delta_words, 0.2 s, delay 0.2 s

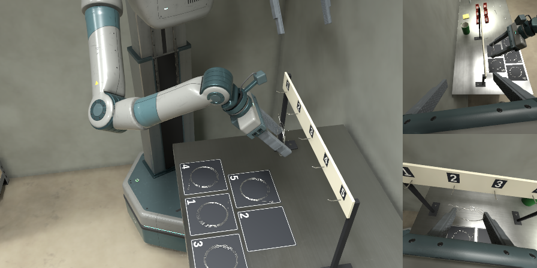R 195 773 836, 66 75 7, 11 0 -99, 75. L 271 563 1077, 20 83 -52, -96 7 -26, 128. Camera 976, -1 67 75, 100 2 0

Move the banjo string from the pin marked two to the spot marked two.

R left 2 near 1 tipaway 0 close 1 L right 0
